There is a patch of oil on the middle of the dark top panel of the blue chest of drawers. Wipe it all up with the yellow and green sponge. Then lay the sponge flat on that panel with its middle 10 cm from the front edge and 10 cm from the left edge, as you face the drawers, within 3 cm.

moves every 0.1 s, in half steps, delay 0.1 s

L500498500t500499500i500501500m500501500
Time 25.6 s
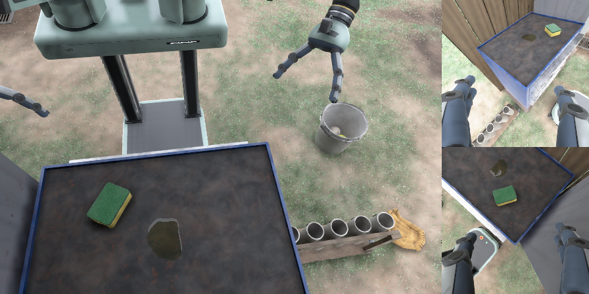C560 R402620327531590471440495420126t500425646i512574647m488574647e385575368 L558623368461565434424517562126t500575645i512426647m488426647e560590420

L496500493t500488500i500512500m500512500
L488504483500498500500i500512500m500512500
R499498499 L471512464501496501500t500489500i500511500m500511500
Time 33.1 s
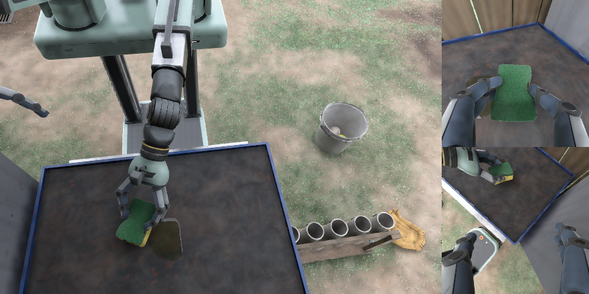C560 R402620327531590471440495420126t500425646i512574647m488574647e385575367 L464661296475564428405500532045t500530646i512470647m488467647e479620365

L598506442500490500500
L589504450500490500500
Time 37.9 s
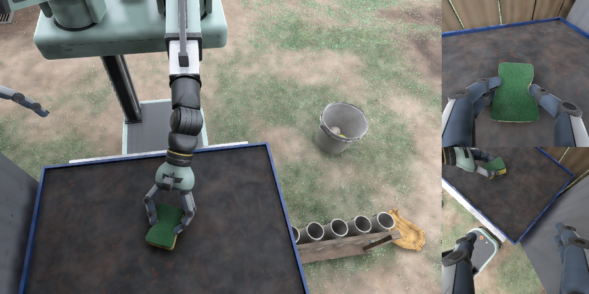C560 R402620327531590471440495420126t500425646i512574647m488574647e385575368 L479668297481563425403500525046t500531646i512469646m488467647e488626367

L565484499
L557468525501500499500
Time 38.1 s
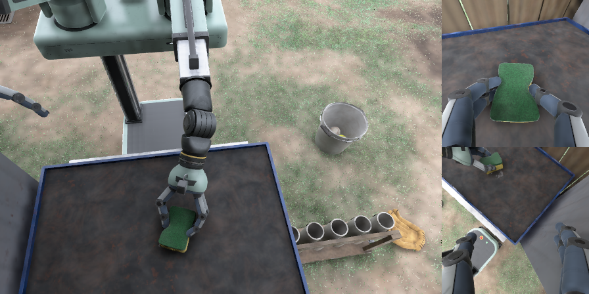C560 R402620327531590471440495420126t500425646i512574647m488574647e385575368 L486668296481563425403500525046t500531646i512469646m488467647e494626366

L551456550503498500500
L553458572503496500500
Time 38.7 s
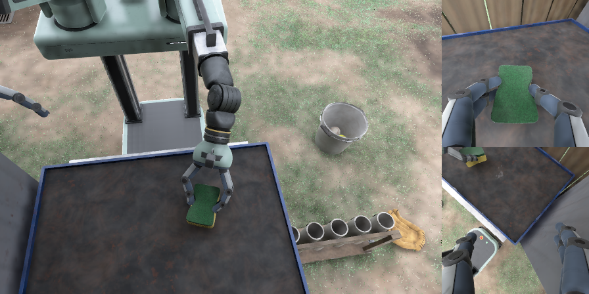C560 R402620327531590471440495420126t500425646i512574647m488574647e385575368 L500660309484565426402500521046t500531646i512469646m488467647e503619378

hold
hold
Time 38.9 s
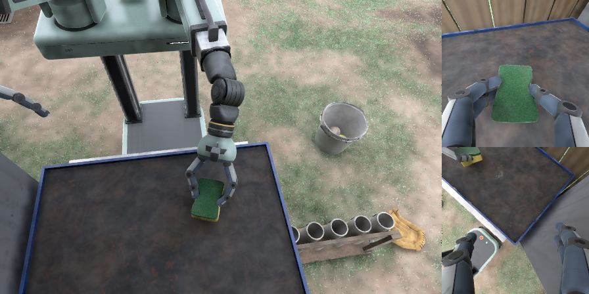C560 R402620327531590471440495420126t500425646i512574647m488574647e385575368 L502660312484565426402500520046t500531646i512469646m488467647e504618381

hold
L509500506501500499500
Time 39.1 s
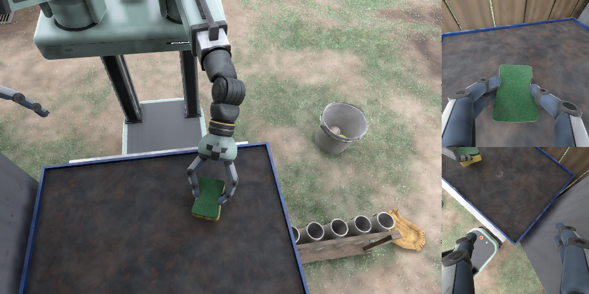C560 R402620327531590471440495420126t500425646i512574647m488574647e385575368 L502660312485565426402500520046t500531646i512469646m488467647e504618381

L520502517
L540504534501498499500
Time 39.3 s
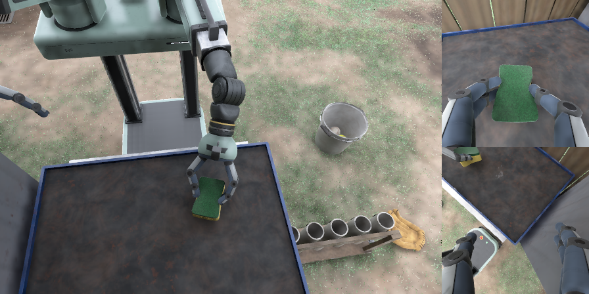C560 R402620327531590471440495420126t500425646i512574647m488574647e385575368 L502660312485566426402500520046t500531646i512469646m488467647e505618381

L557506547503496500500
L566510556503494500500
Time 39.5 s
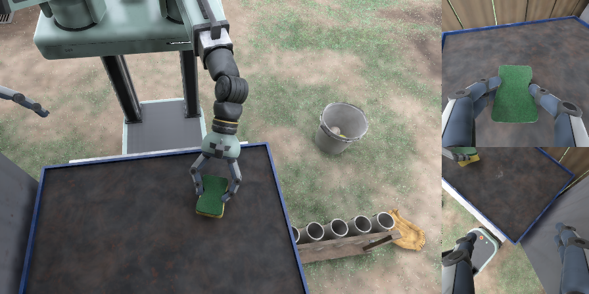C560 R402620327531590471440495420126t500425646i512574647m488574647e385575368 L505660315485566426402500520046t500531646i512469646m488467647e506618383

L567512557
L557520547501496499500
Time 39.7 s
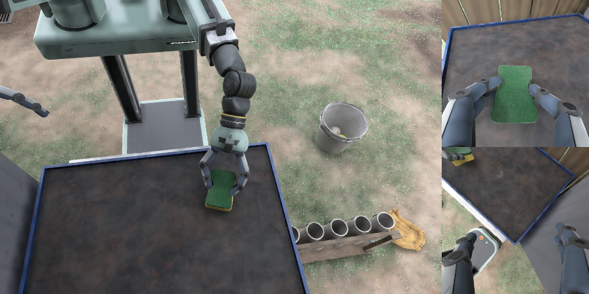C560 R402620327531590471440495420126t500425646i512574647m488574647e385575368 L511661319486567427402500518046t500531646i512469646m488467647e510619387

L543528536
L530530524
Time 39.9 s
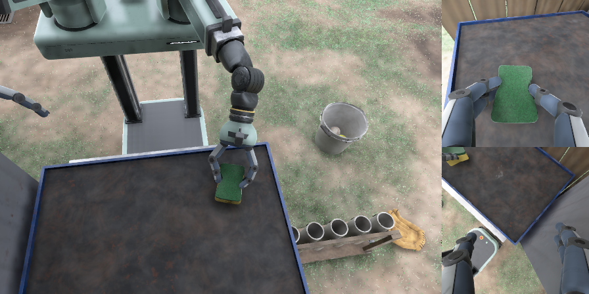C560 R402620327531590471440495420126t500425646i512574647m488574647e385575368 L516663324487567427401500517046t500531646i512469646m488467647e514620391

L519528515
L511516508
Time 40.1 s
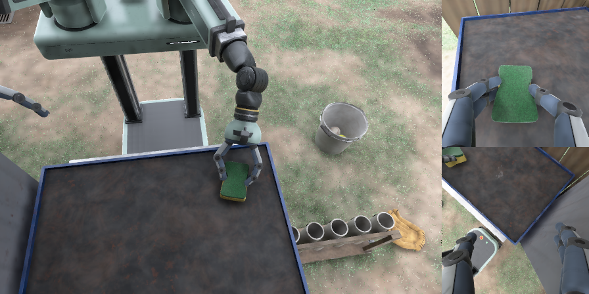C560 R402620327531590471440495420126t500425646i512574647m488574647e385575368 L519666327488567427401500517046t500531646i512469646m488467647e516622393

L504508504
hold
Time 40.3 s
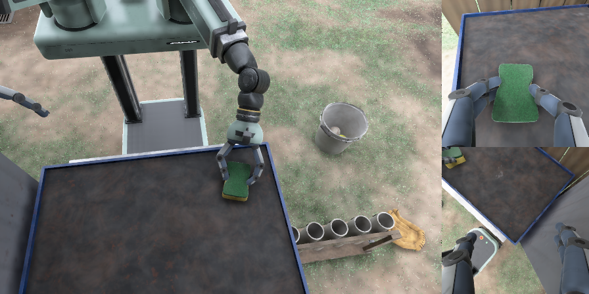C560 R402620327531590471440495420126t500425646i512574647m488574647e385575368 L520667327488567427401500517046t500531646i512469646m488467647e516623394

hold
hold
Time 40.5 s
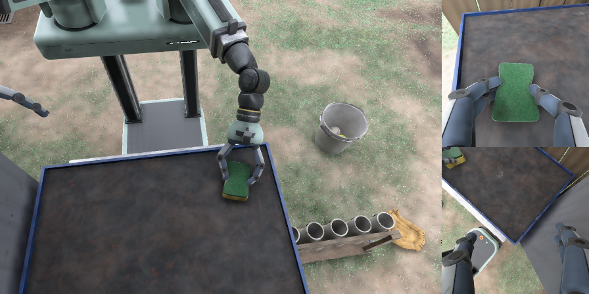C560 R402620327531590471440495420126t500425646i512574647m488574647e385575368 L520668328488567427401500517046t500531646i512469646m488467647e517623394

Lt500498499i500501500m500502500
Lt500506500i500494501m500495501
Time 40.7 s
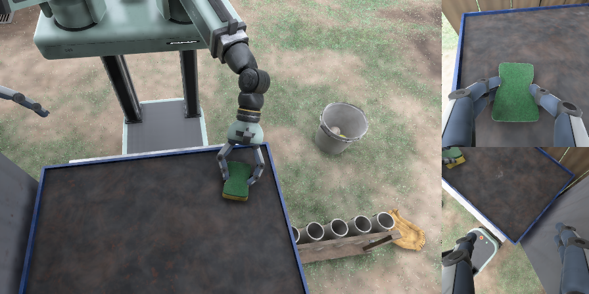C560 R402620327531590471440495420126t500425646i512574647m488574647e385575368 L520668328488567427401500517046t500531646i512469646m488467647e517623394

Lt500514499i500487500m500489500
Lt500515500i500486500m500487500
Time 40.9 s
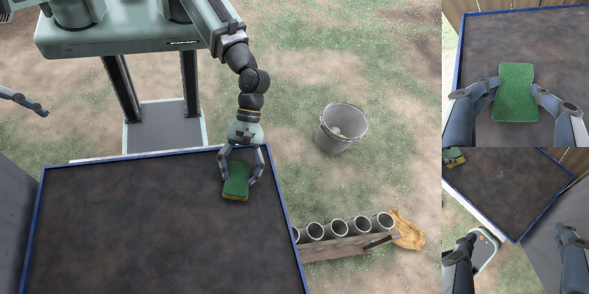C560 R402620327531590471440495420126t500425646i512574647m488574647e385575368 L520668328488567427401500517050t500533646i512467647m488466647e517623394

Lt500513499i500488499m500489499
Lt500506499i500494499m500494499
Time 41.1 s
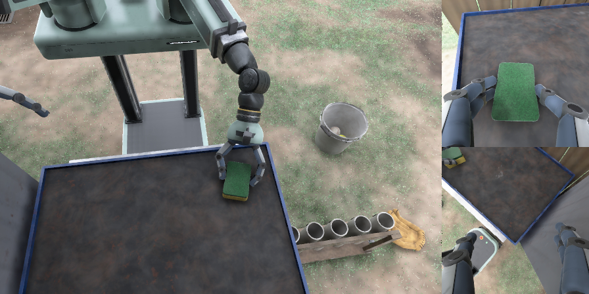C560 R402620327531590471440495420126t500425646i512574647m488574647e385575368 L521668328488567427401500517067t500543646i512459647m488458647e517623394

Li500498500m500498500
Lt500499500
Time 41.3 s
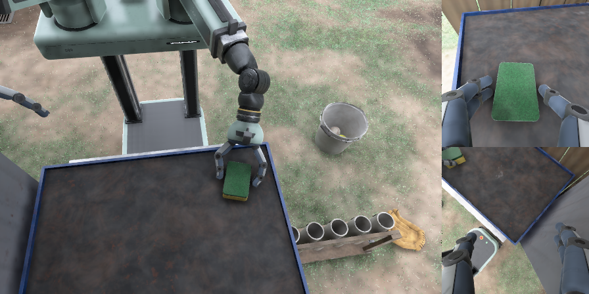C560 R402620327531590471440495420126t500425646i512574647m488574647e385575368 L521668328488567427401500517079t500549645i512453646m488453647e517623394

L500492500t500511500i500489500m500489500
L500480500t500523500i500477500m500477500
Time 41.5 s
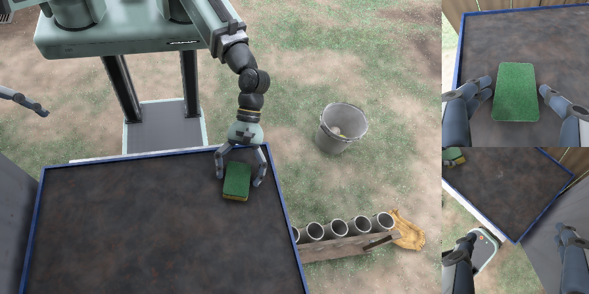C560 R402620327531590471440495420126t500425646i512574647m488574647e385575368 L521668328488567427401500517079t500549645i512453647m488453647e517623394

L500460500t500525500i500478500m500479500
L500440500t500515500
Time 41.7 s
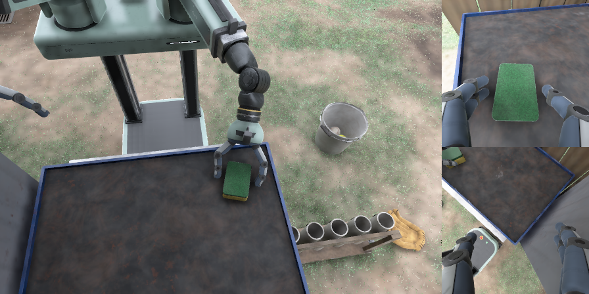C560 R402620327531590471440495420126t500425646i512574647m488574647e385575368 L521667328488567427401500517099t500559646i512443647m488443647e517623394

L500422503i500492499m500492499
L500410503t500502500i500496500
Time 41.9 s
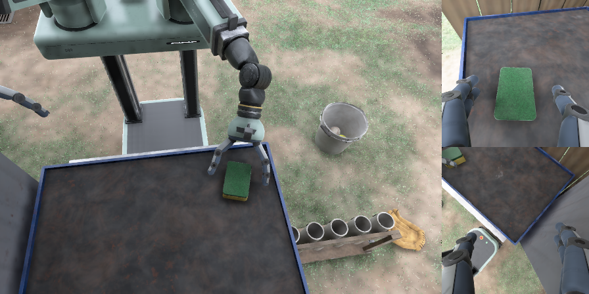C560 R402620327531590471440495420126t500425646i512574647m488574647e385575368 L521662328488567427401500517126t500573646i512430647m488430647e516619394

L501404504
L501400504
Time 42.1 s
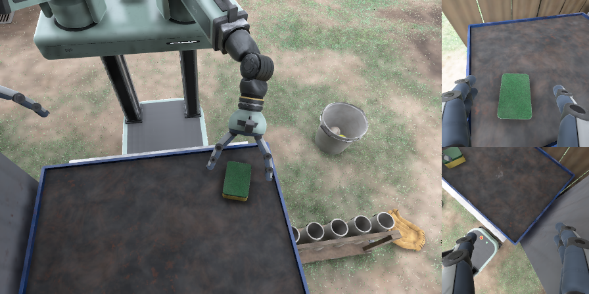C560 R402620327531590471440495420126t500425646i512574647m488574647e385575368 L521655328488567427401500517126t500574646i512426646m488426646e516613395

L501410504
L500430503
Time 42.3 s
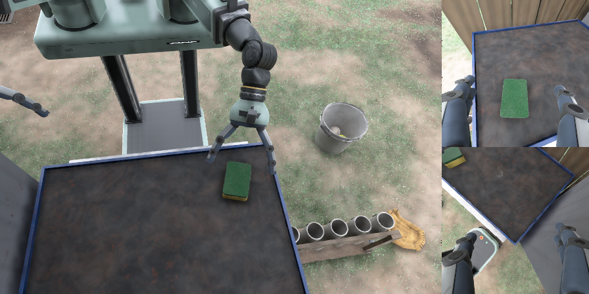C560 R402620327531590471440495420126t500425646i512574647m488574647e385575368 L521646328488567427401500516126t500575646i512426647m488426646e516607395

L500456503
L500478500
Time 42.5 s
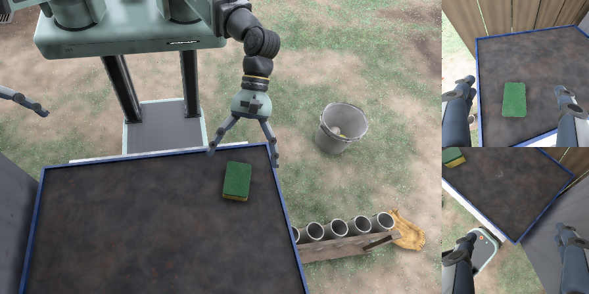C560 R402620327531590471440495420126t500425646i512574647m488574647e385575368 L521639329488567427401501517126t500575645i512426647m488425646e517602395

L500490500
hold
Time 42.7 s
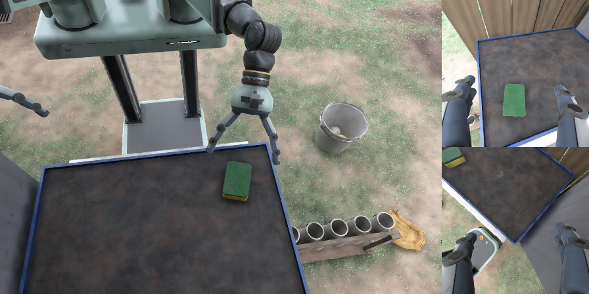C560 R402620327531590471440495420126t500425646i512574647m488574647e385575368 L521637329488567427401500517126t500575645i512426647m488425646e517600395

hold
hold
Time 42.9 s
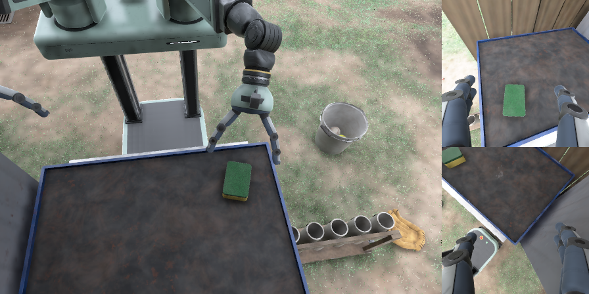C560 R402620327531590471440495420126t500425646i512574647m488574647e385575368 L521637329488567427401500517126t500575645i512426647m488425646e517599395

hold
hold
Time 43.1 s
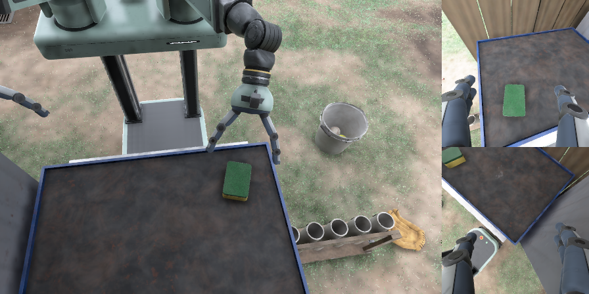C560 R402620327531590471440495420126t500425646i512574647m488574647e385575368 L521637329488567427401500517126t500575645i512426647m488425646e517599395

hold
hold
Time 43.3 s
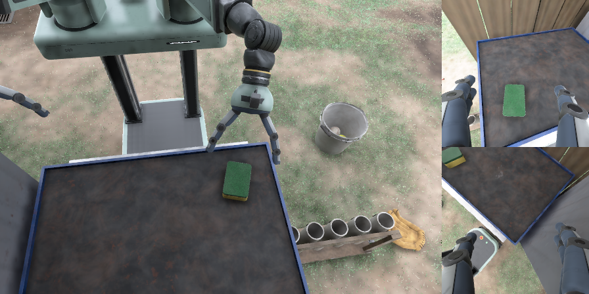C560 R402620327531590471440495420126t500425646i512574647m488574647e385575368 L521637329488567427401500517126t500575645i512426647m488425646e517599395

hold
hold
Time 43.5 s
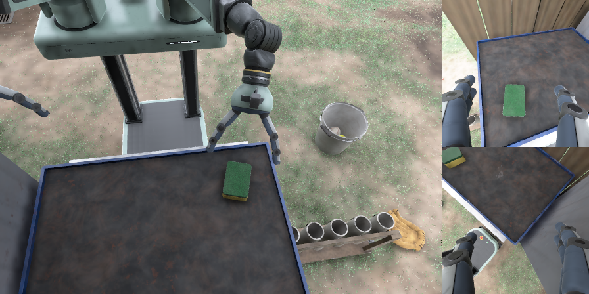C560 R402620327531590471440495420126t500425646i512574647m488574647e385575368 L521637329488567427401500517126t500575645i512426647m488425646e517599395

hold
hold
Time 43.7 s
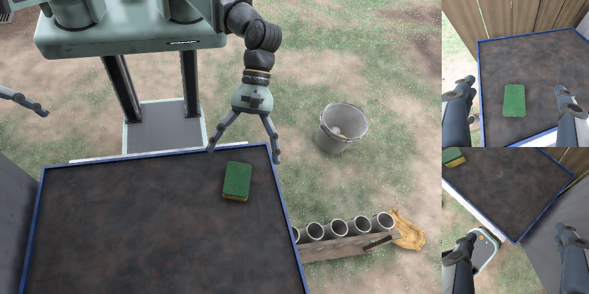C560 R402620327531590471440495420126t500425646i512574647m488574647e385575368 L521637329488567427401500517126t500575645i512426647m488425646e517599395

hold
hold
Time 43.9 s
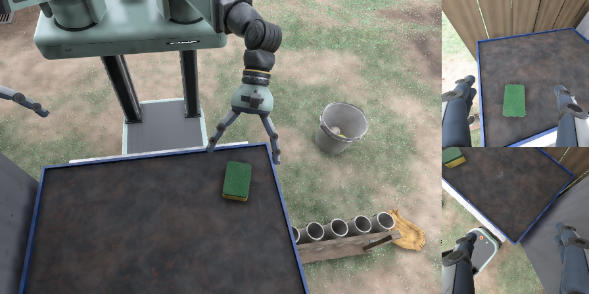C560 R402620327531590471440495420126t500425646i512574647m488574647e385575368 L521637329488567427401500517126t500575645i512426647m488425646e517599395

hold
hold
